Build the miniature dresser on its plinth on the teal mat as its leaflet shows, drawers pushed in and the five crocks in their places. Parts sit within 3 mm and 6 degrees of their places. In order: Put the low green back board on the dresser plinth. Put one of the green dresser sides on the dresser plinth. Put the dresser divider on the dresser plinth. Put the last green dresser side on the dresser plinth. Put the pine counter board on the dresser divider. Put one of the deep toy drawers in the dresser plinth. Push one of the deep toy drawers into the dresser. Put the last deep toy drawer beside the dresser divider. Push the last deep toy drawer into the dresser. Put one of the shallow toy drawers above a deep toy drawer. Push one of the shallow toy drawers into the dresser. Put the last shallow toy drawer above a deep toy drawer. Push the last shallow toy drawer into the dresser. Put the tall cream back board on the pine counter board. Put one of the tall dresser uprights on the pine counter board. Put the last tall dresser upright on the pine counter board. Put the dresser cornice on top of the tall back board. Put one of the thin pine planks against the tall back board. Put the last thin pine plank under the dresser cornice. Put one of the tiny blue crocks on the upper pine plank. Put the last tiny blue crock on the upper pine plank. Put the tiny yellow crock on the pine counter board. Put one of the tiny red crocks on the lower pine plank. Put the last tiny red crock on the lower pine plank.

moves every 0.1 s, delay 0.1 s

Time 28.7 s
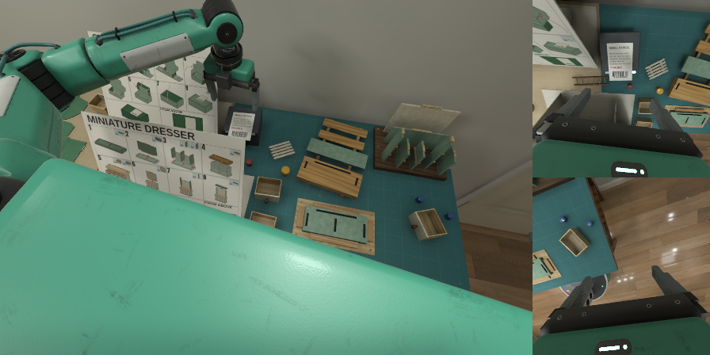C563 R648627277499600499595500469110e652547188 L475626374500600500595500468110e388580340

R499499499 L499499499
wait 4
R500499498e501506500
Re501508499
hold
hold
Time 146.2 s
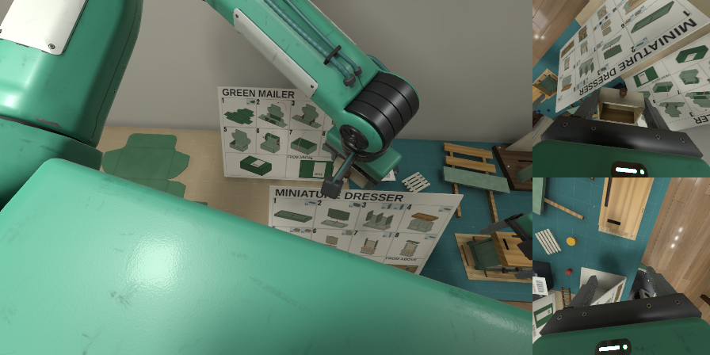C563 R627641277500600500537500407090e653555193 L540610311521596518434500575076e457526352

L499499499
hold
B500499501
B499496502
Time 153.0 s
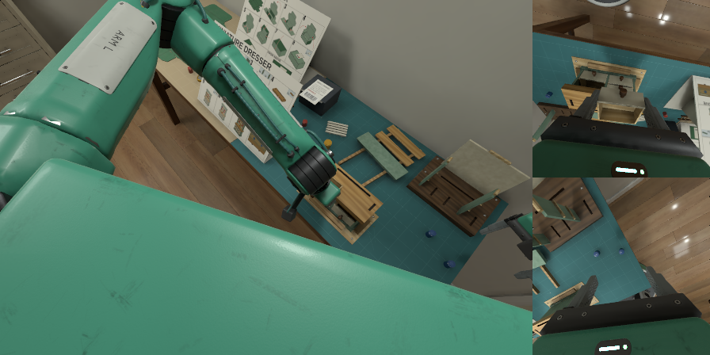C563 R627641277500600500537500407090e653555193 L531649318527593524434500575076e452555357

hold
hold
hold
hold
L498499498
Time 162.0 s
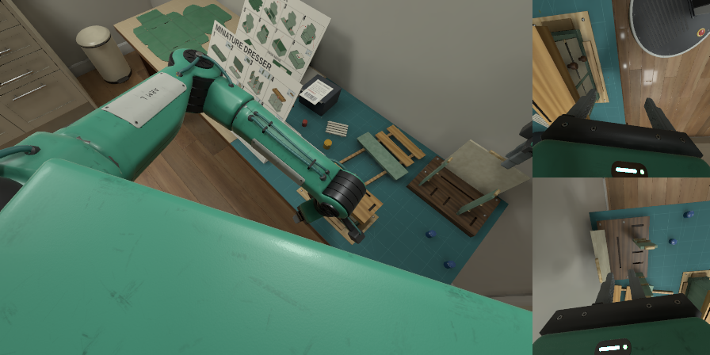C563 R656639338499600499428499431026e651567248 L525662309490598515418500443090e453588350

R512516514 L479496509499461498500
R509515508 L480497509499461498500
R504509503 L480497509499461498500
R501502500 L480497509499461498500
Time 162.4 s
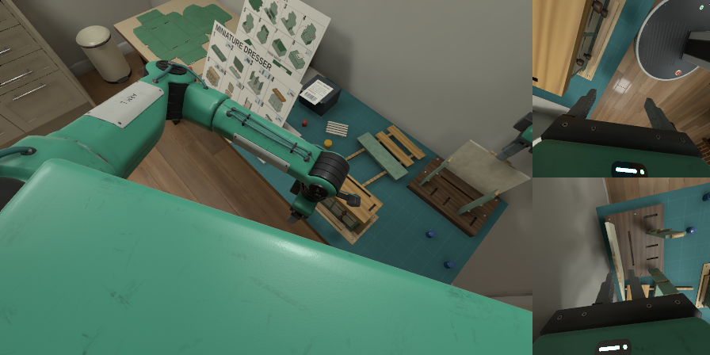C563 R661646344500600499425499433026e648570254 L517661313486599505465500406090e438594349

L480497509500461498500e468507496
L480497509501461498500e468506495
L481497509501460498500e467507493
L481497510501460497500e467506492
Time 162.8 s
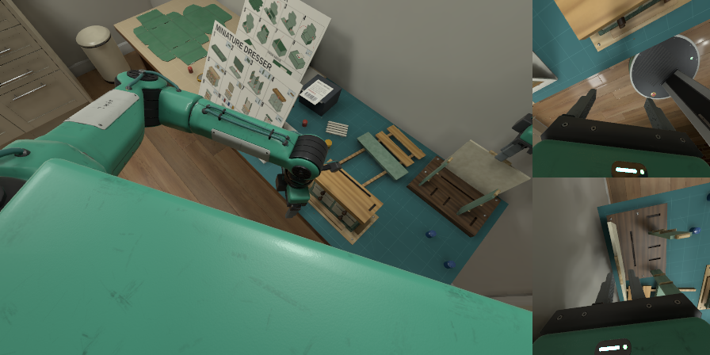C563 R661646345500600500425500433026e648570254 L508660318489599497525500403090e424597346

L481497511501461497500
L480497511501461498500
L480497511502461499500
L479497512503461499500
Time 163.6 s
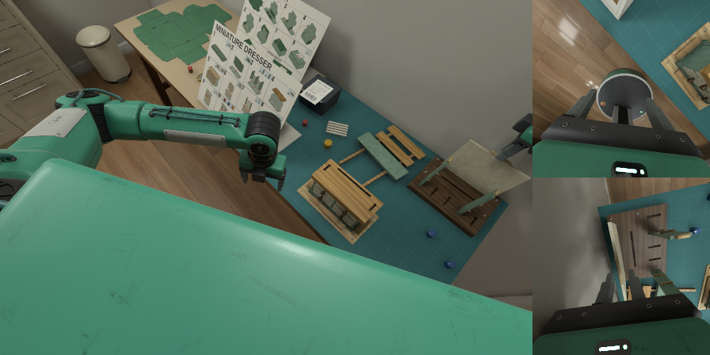C563 R661646345500600500426500433026e649570254 L491657329500600496599500489090e396600335

L474496516503463500500
L475496514502466500500
L479496511502474501500
L484498508501483501500
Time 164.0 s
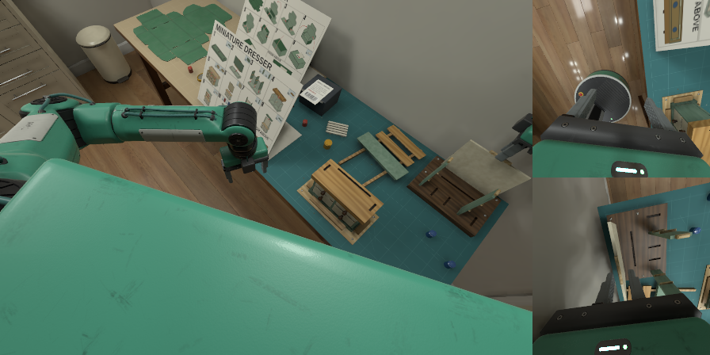C563 R661646345500600500426500433026e649570254 L480655335501600499591500542090e386598330

L492499505501491500500
L497499501
L499499499500500500500
hold
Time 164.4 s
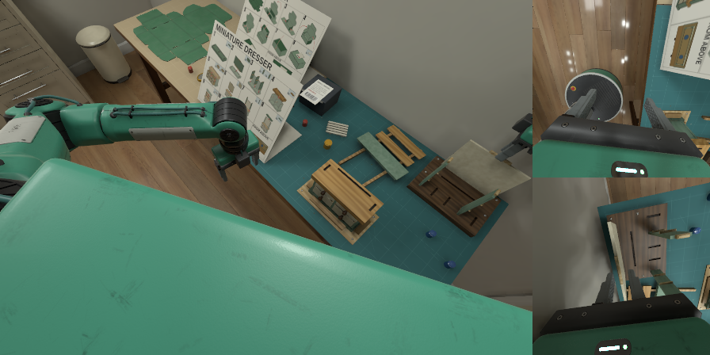C563 R661646345500600500426500433026e649570254 L477655337500600500585500553090e384597329

R499500499
R501506499
R504514498
R503519498
R500521499
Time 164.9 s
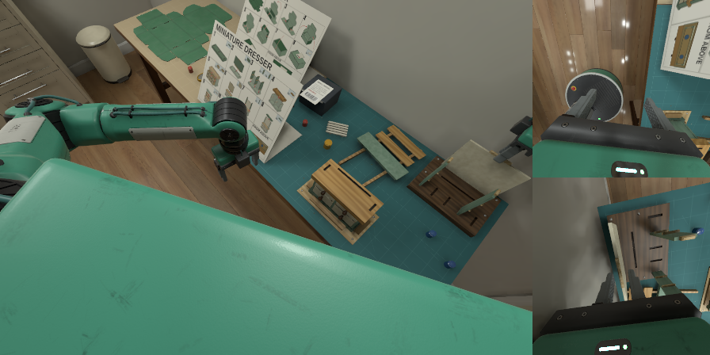C563 R662652344500600500426500433026e648573255 L477655337500600500585500553090e384597329

R499520499
R499517499
R499509499
R499502499
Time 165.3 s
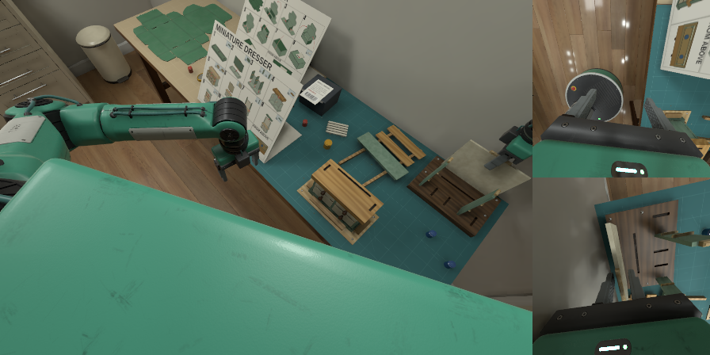C563 R662659344500600500426500433026e647576256 L477655337500600500585500553090e384597329

hold
hold
R499498499500501500474
hold
R499499499500500500500
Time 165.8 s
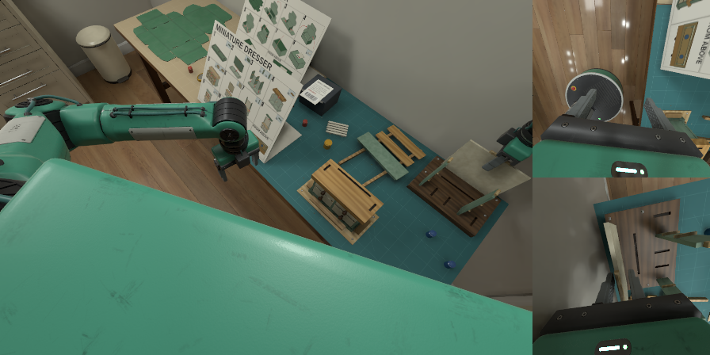C563 R662659344500600500425500434014e647576256 L477655337500600500585500553090e384597329

hold
R499498499
R499492499
R498484499
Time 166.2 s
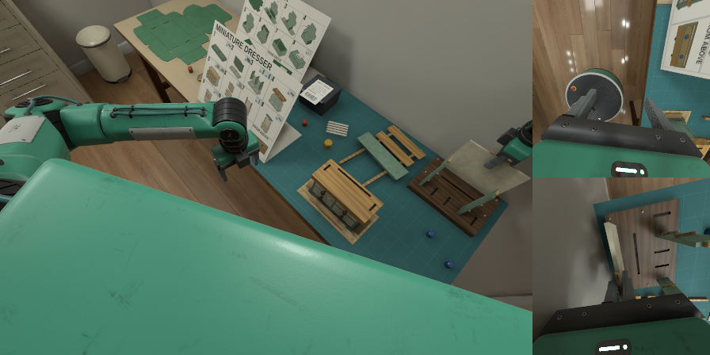C563 R662659344500600500425500434006e647575256 L477655337500600500585500553090e384597329

R495475496
R491468492
R488455490
R486445491
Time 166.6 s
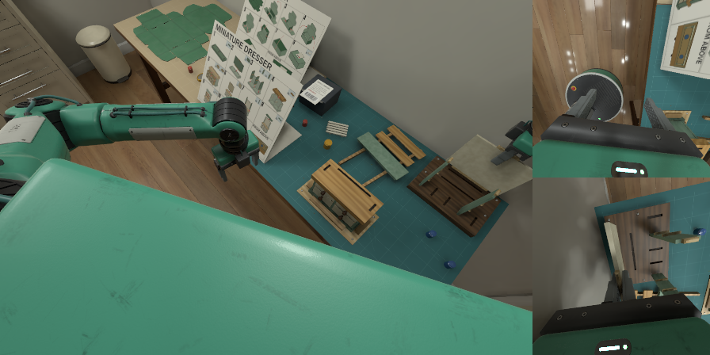C563 R660647342500600500425500434006e650569250 L477655337500600500585500553090e384597329

R484440494
R481440496
R471446497
R458456496
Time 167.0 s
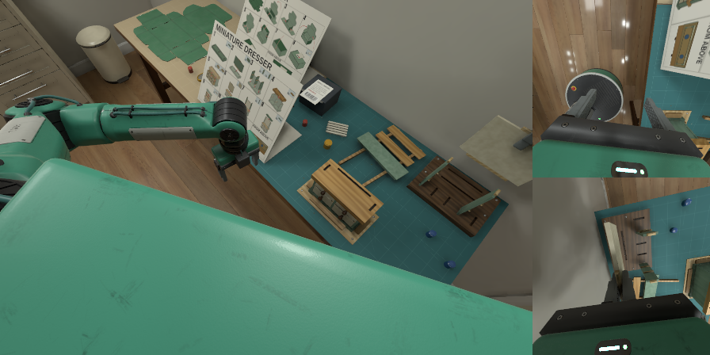C563 R653622340500600500425500434006e653561246 L477655337500600500585500553090e384597329

R447471494
R440484493e498495508
R437493493e497496511
R436498494
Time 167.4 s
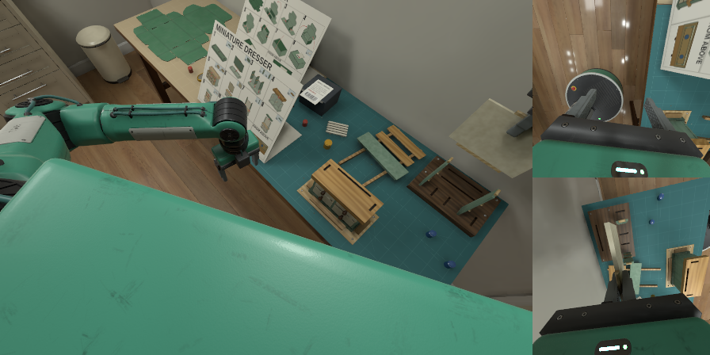C563 R626611337501600500425500434006e652558248 L477655337500600500585500553090e384597329

R435500494
R435500493
R435499493
R436499493
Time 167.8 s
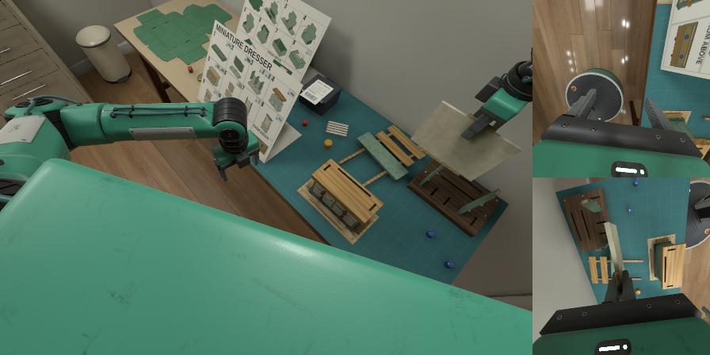C563 R601611335500600500425500434006e649560257 L477655337500600500585500553090e384597329

R436500493
R437501493e482501535
R441503493e480501535
R447505493e479507532 L500499499
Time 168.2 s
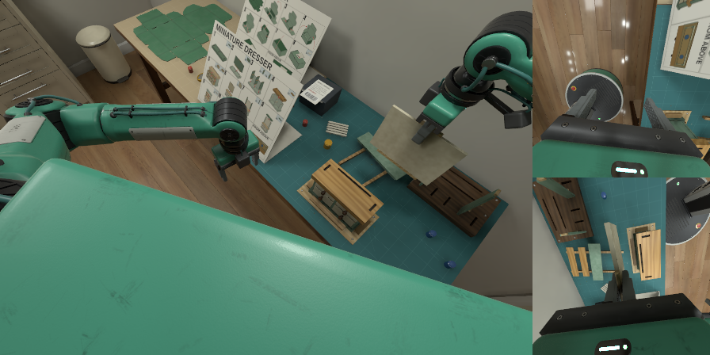C563 R571612332500600500425500434006e642561272 L477655337500600500585500553090e384597329

R461507495e483508524
R476510497
R488514497
R496516498
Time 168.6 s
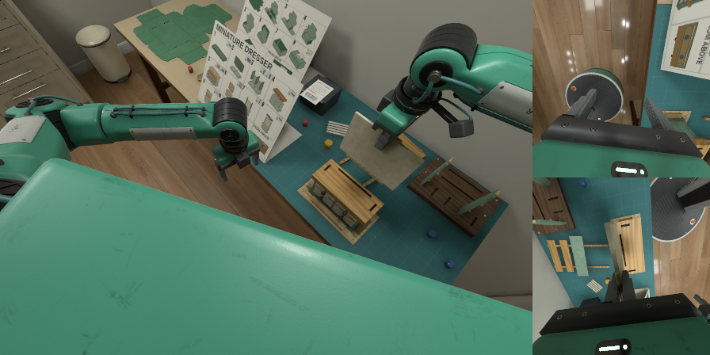C563 R559616330500600499425500434006e636564279 L478655337500600500585500553090e385597329

R500510499
R500503499
hold
hold
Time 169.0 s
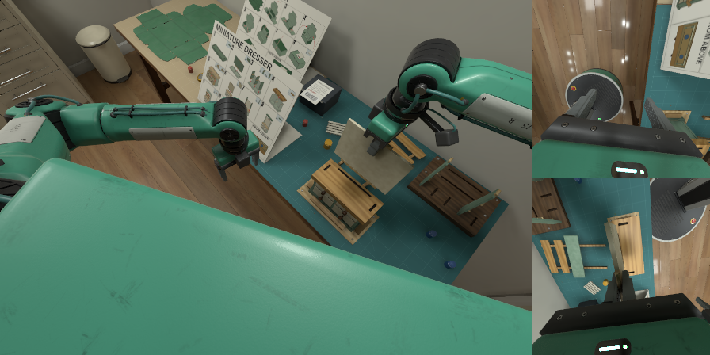C563 R558620330500600499425500434006e636566279 L478655337500600500585500553090e385597329

hold
hold
R501499498
R502499498
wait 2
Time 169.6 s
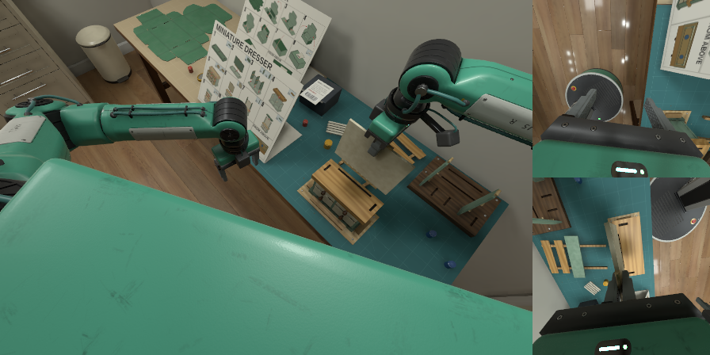C563 R559620330500600499425500434006e636566279 L478655337500600500585500553090e385597329

hold
R501510498
R502520497501500500500
R502522497
R501519497
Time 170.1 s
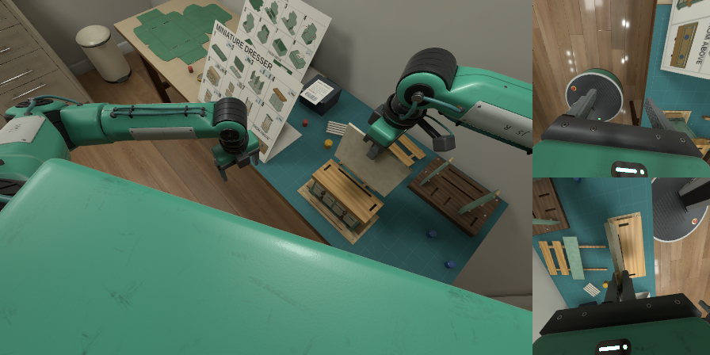C563 R559626330500600500425500434006e636569277 L478655337500600500585500553090e385597329

R500510498
hold
R499499499
hold
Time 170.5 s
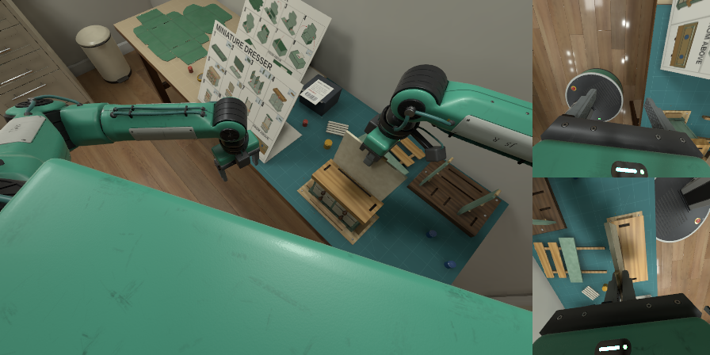C563 R559630329500600500425500434006e636571277 L478655337500600500585500553090e385597329

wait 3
R500500499499500500500
hold
R500501499
R500502499
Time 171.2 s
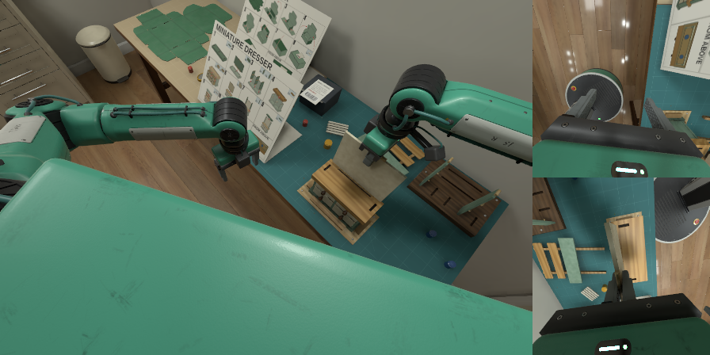C563 R559630329500600499425499434006e636571277 L478655337500600500585500553090e385597329

R500503499
R500503499
R500503499
R500503499
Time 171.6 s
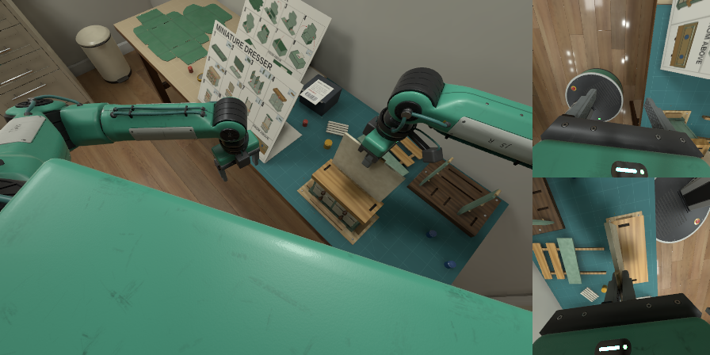C563 R559632329500600499425499434006e636572277 L478655337500600500585500553090e385597329

R500503499
R500503499
R500503499
R500502499
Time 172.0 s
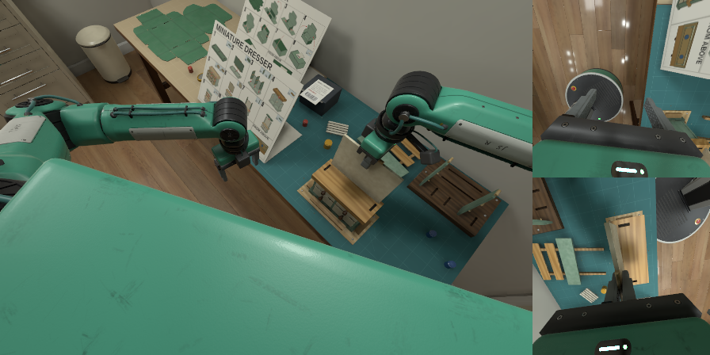C563 R559634330500600499425499434006e636573277 L478655337500600500585500553090e385597329

hold
hold
R500499499
hold
hold
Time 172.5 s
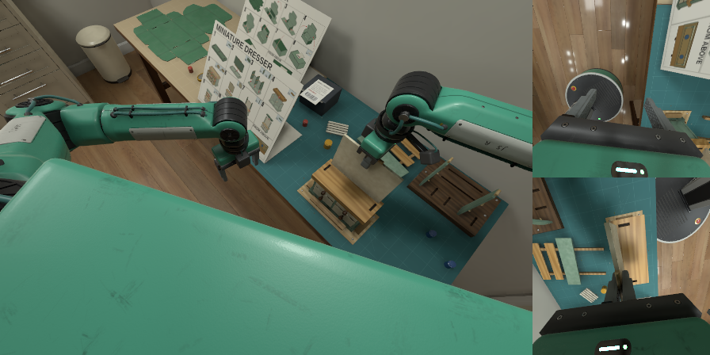C563 R559634330500600499425499434006e636573277 L478655337500600500585500553090e385597329

hold
R500500499500500500520
hold
hold
R500499499
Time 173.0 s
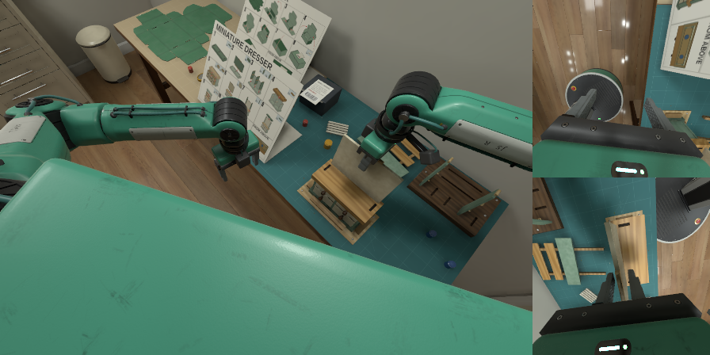C563 R559634330500600499425499434026e636573277 L478655337500600500585500553090e385597329

R500494499
R500483499
R501473498
R501466498
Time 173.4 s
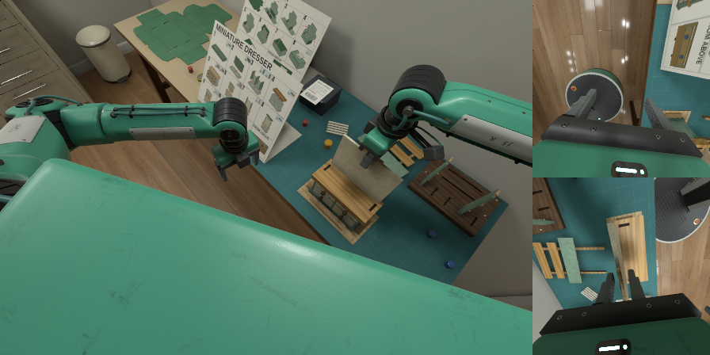C563 R559627330500600499425499434026e636570277 L478655337500600500585500553090e385597329

R506467500500498500500
R515479502500492500500
R528494503500485500500
R542506505500476500500
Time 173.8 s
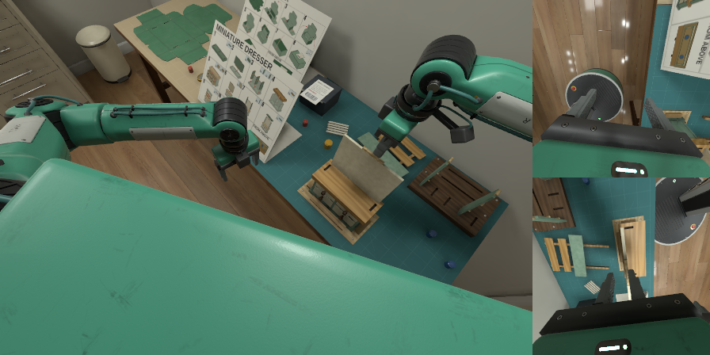C563 R566618331500600499434499425026e640565273 L478655337500600500585500553090e385597329

R550513507500468499500
R552515507500464499500
R551514507500461500500
R550514507501460500500
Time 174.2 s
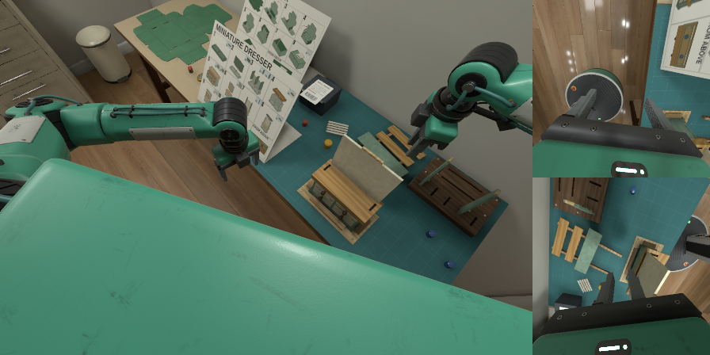C563 R588625334500600499481499402026e646565262 L477655337500600500585500553090e384597329

R549514507501461500500e509497481
R551514507500461499500
R551514508500462499500
R550516507500465500500
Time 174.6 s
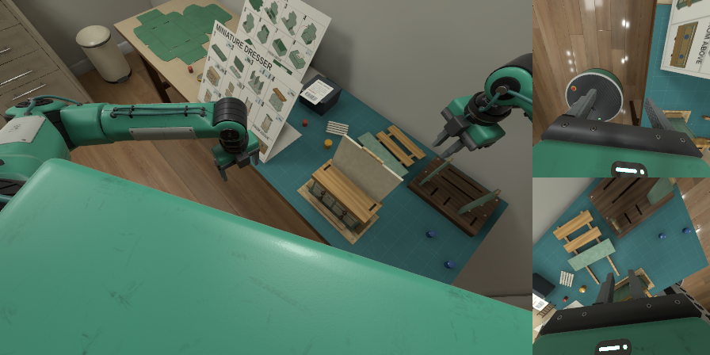C563 R611632338500600500539500408026e650564254 L477655337500600500585500553090e384597329

R545517506500471500500
R531518504501481499500
R517519502501489499500
R508520501
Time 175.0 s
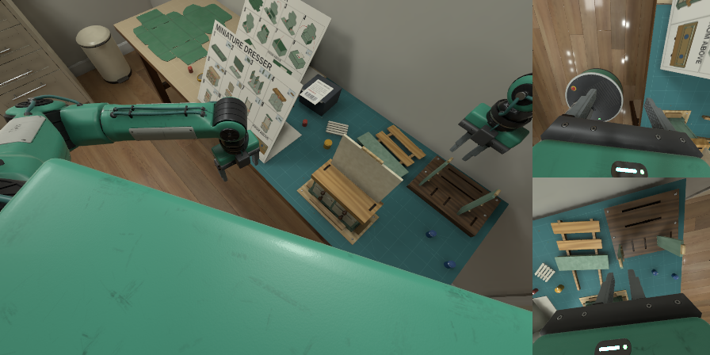C563 R626640340500600500566500425026e650567252 L477655337500600500585500553090e384597329

R503517501
R501509500
hold
hold
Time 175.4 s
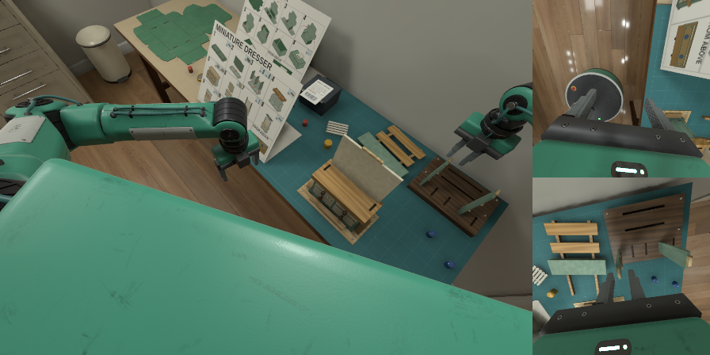C563 R627645341500600500566500425026e650569252 L477655337500600500585500553090e384597329

hold
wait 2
R498498499
hold
hold
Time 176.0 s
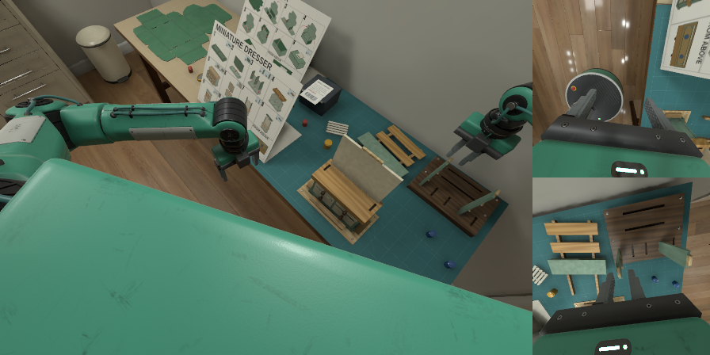C563 R627645341500600500566500425026e650569252 L477655337500600500585500553090e384597329

R499499500
hold
R499502500
R498509501
R498516502499500500500
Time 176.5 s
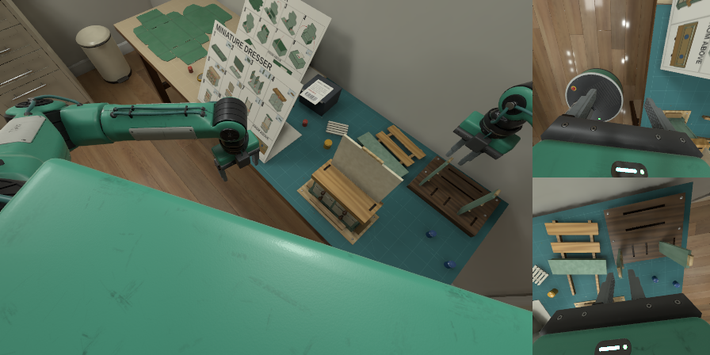C563 R626646341500600500566500425026e649570253 L477655337500600500585500553090e384597329

R499521501
R499522500
R499521499
R500515499
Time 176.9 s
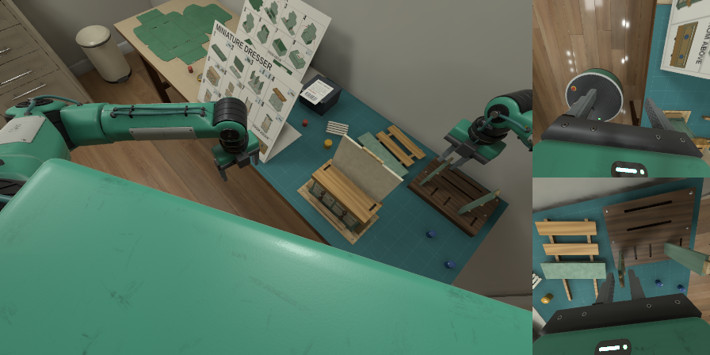C563 R626655342500600499566499425026e647574256 L477655337500600500585500553090e384597329

R500507499
hold
hold
R499499499500500500474
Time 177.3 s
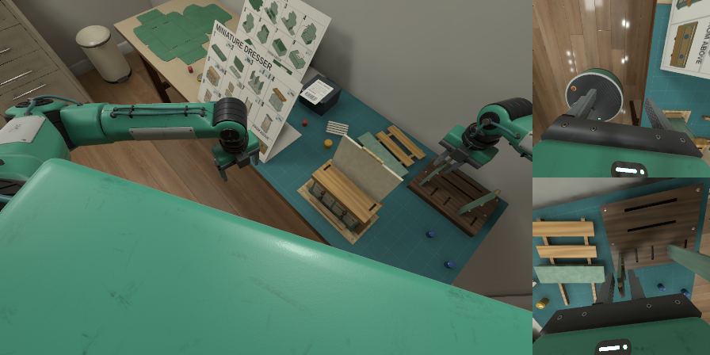C563 R626659342500600499566499425026e647575256 L477655337500600500585500553090e384597329

hold
hold
hold
R499498499
R499493499
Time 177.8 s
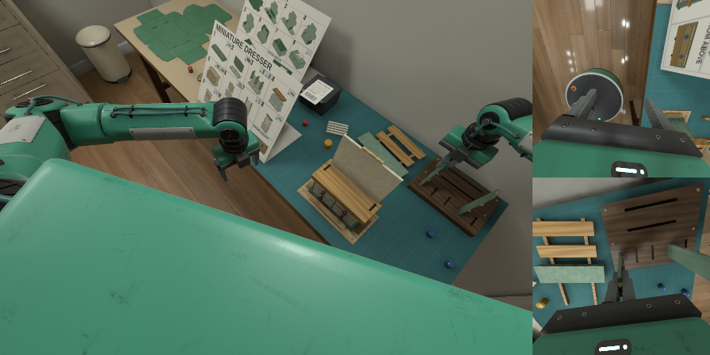C563 R626659342500600499566499425005e647575256 L477655337500600500585500553090e384597329

R499486499
R494479495
R488475489e505487494
R480472481
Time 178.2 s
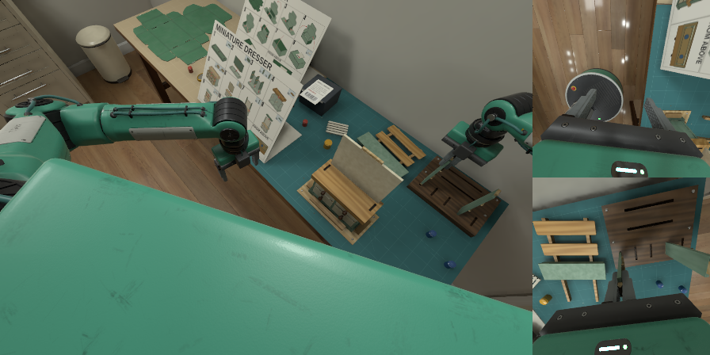C563 R624652341500600499566499425005e649571253 L477655337500600500585500553090e384597329

R472468475
R475460478
R483449487
R490441494
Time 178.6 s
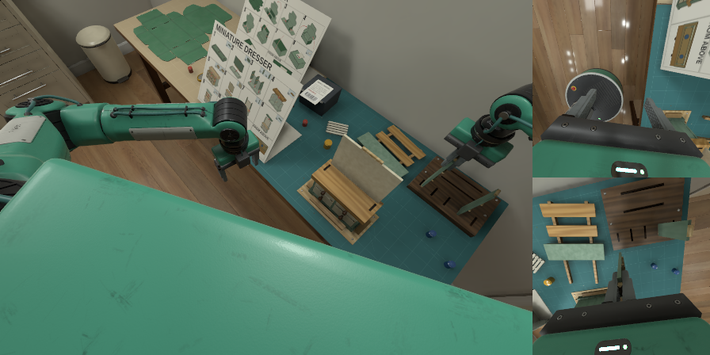C563 R615636332500600500566500425005e652564248 L477655337500600500585500553090e384597329

R495437498
R496435499
R495435499e500475505
R491437499
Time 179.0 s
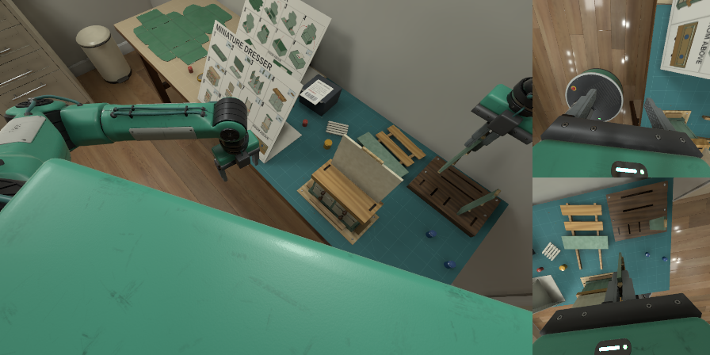C563 R612609331500600499566500425005e653554247 L477655337500600500585500553090e384598329

R484439500500500500500
R471449501
R458460502
R446475502
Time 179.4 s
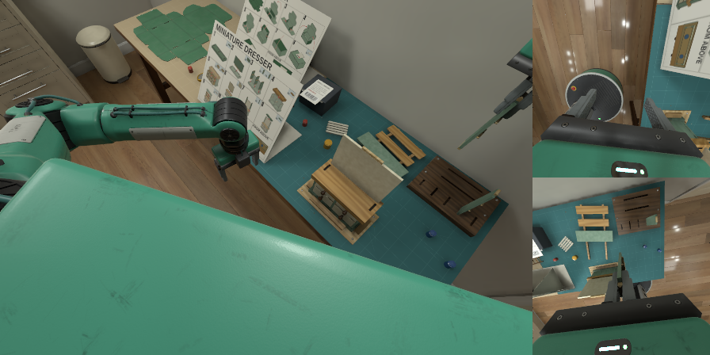C563 R603585332500600500566500425005e650546256 L477655337500600500585500553090e384597329

R439488502e482488537
R436495502
R436498502
R436500502
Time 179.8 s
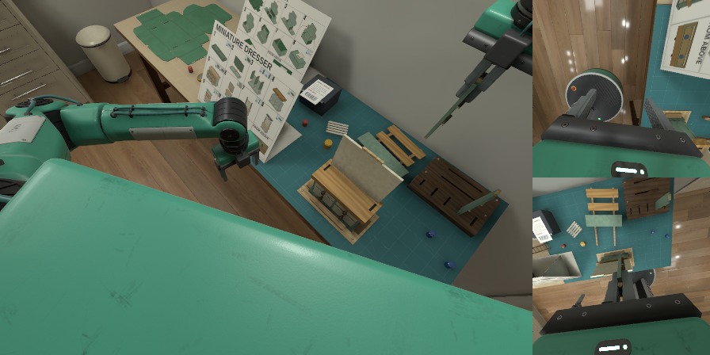C563 R576580333501600499566499425005e641542272 L478655337500600500585500553090e385597329

R436501502
R439508502501500501500
R443517502e468503535
R453531501e472510529
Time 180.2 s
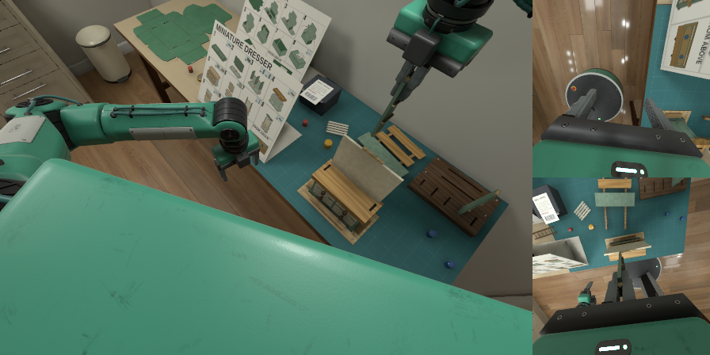C563 R549582334500600500566500425005e627541290 L478655337500600500585500553090e385597329

R465544501
R479554500
R490559500
R497553500
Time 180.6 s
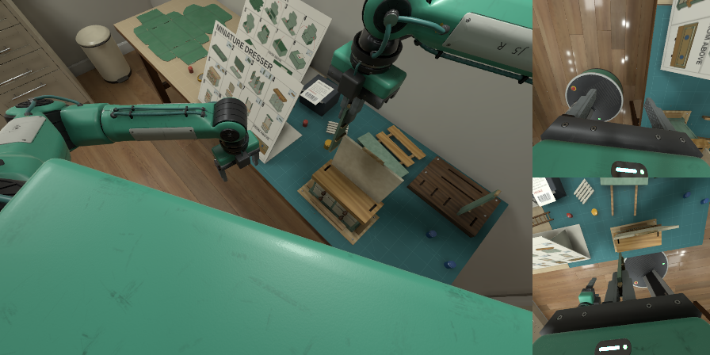C563 R535603335500600500566500425005e620553296 L478655337500600500585500553090e385598329

R501543501
R504531503
R507522505
R506512504
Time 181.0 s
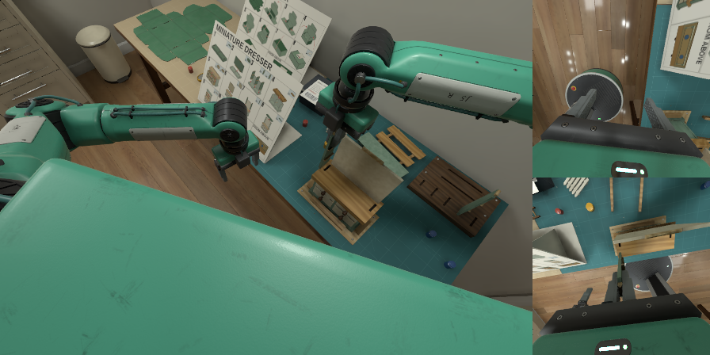C563 R535621336500600500566500425005e620561296 L478655337500600500585500553090e385598329

hold
hold
hold
hold
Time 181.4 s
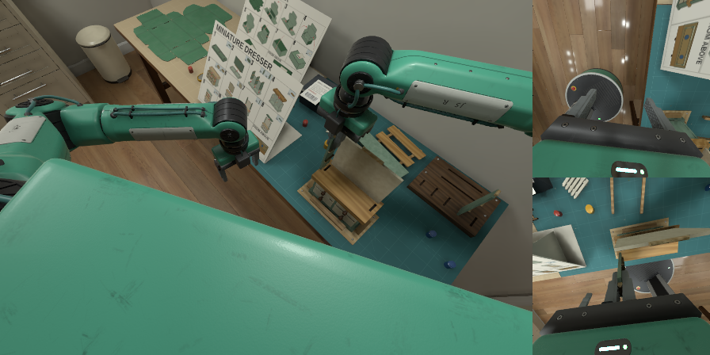C563 R537623337500600500566500425005e620562296 L478655337500600500585500553090e385598329

hold
R501499498
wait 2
R501500499
hold
